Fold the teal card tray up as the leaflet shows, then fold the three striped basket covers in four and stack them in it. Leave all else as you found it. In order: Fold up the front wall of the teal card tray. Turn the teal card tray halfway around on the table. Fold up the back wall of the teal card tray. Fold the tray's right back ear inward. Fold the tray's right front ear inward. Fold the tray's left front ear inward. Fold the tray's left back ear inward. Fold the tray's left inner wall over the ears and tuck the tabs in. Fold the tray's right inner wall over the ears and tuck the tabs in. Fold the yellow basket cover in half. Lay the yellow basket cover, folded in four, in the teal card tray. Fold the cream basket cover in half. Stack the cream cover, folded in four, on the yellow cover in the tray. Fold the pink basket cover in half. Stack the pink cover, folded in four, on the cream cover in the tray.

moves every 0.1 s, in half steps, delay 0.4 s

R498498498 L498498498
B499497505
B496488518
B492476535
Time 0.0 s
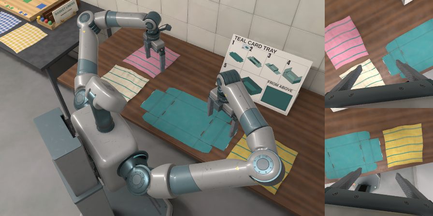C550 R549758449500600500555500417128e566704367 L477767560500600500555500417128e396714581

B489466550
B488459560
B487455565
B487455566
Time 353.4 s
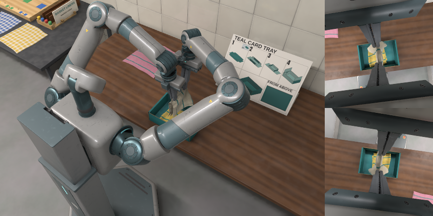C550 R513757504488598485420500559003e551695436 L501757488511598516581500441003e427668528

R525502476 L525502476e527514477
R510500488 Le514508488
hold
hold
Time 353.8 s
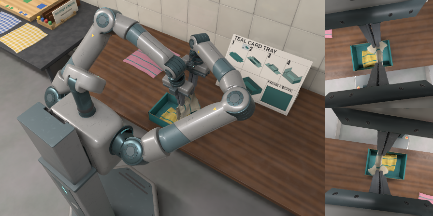C550 R521758497488598485420500559003e554698428 L509758481511598516581500441003e434671521

hold
hold
R496498501 L496498499
R495498503 L494498501
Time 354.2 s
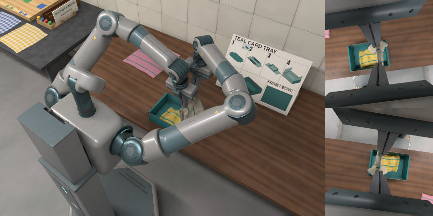C550 R524759495489598485420500559003e555700424 L512759479512598516581500441003e437672518

hold
hold
hold
hold
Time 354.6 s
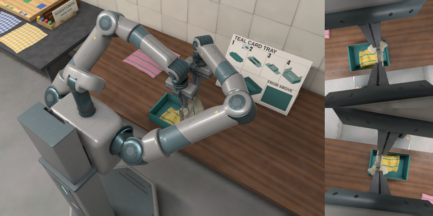C550 R524759495489598485420500559003e555700424 L512759479512598516581500441003e437672518

hold
hold
hold
hold
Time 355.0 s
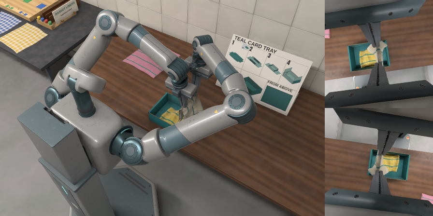C550 R523759495489598485420500559003e555700425 L511759479512598516581500441003e437672518

hold
hold
hold
hold
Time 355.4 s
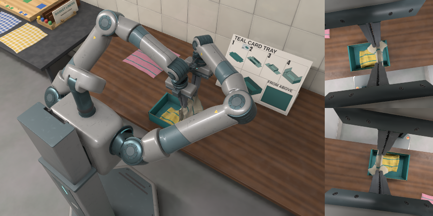C550 R523759495489598485420500559003e555700425 L511759479512598516581500441003e437672518

hold
hold
hold
hold
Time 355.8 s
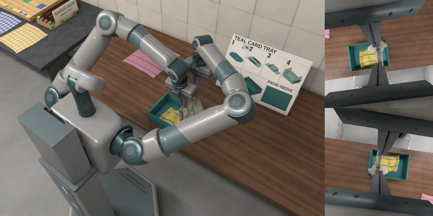C550 R523759495489598485420500559003e555700425 L511759479512598516581500441003e437672518

hold
R496504499497500493500 L498504500495500495500
R496510499492500488500 L498510500492500490500
R496516499489500484500 L496516499488500486500
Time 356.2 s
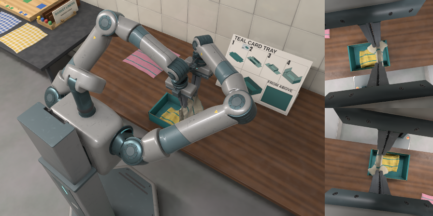C550 R523759495489598485420500559003e555700425 L511759479512598516581500441003e437672518

R498518500487500483500 L496520499487500483500
R498520498487500483500 L496522497487500483500
R498522498487500481500 L497524495485500483500
R498524500488500479500 L498524498485500481500
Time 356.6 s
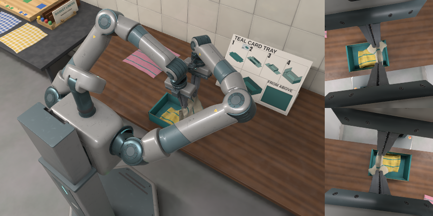C550 R523760495491598483420503559003e555699426 L512759479514598514581497441003e436672520

R496526499486500479500 L498524500486500479500
R498528500484500479500 L498526500484500479500e476498530
R498530500484500479500 L496528499484500479500e476498528
R498532500484500479500 L496530499484500479500
